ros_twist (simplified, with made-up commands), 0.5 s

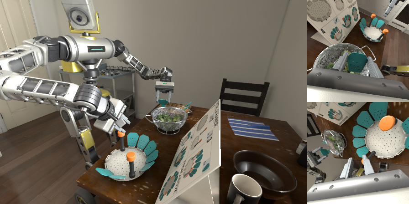R 458 -204 188, 1 65 -76, -3 -76 -65, 28. L 466 127 188, 25 -71 -66, -93 -35 2, 57. Base. Camera 796 -573 484, -46 81 -37, 87 49 1

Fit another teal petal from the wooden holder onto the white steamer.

right_twist: {linear: {x: -0.008, y: 0.266, z: 0.043}, angular: {x: -0.01, y: 0.00, z: 0.02}}
right_gripper: {position: 0.028}
left_twist: {linear: {x: -0.018, y: -0.193, z: -0.010}, angular: {x: -0.04, y: -0.05, z: -0.69}}
left_gripper: {position: 0.052}
cmd_vel: {linear: {x: 0.000, y: 0.000}, angular: {z: 0.000}}
